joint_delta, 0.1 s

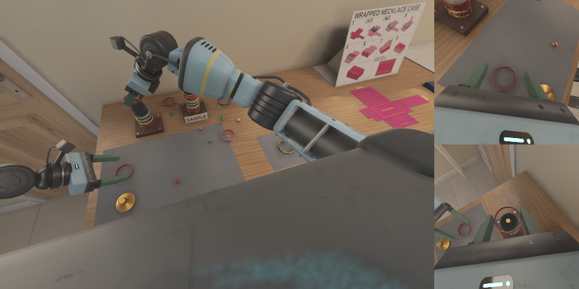R joints 96 -1 -62 62 -107 62 -18, 626 144 1002, 25 67 -70, 94 -34 1, 57. L joints 97 75 -97 118 105 -33 136, 436 239 879, 24 -66 -71, -94 -34 -1, 78. Torso joints 433. Base. Camera 165 -19 1329, 50 -15 -85, -28 -96 0

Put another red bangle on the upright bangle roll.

R493502497501498495498491 L499498502495512496494500 B500500500
